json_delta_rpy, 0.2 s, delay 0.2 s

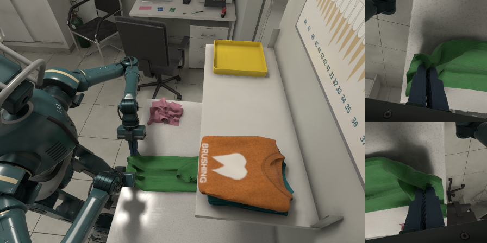R 351 -71 984, 4 50 -87, -100 1 -5, 3. L 352 41 984, 4 -49 -87, 100 -2 5, 4. Base. Camera 593 -430 1813, -4 62 -78, 100 6 0

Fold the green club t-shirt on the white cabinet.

{"right": {"position": {"x": 23.3, "y": -3.1, "z": 14.3}, "rotation": {"roll": 0.5, "pitch": -2.0, "yaw": 0.0}, "grip": 0.01}, "left": {"position": {"x": 23.0, "y": 2.2, "z": 14.0}, "rotation": {"roll": 0.1, "pitch": -1.9, "yaw": 0.0}, "grip": 0.04}}
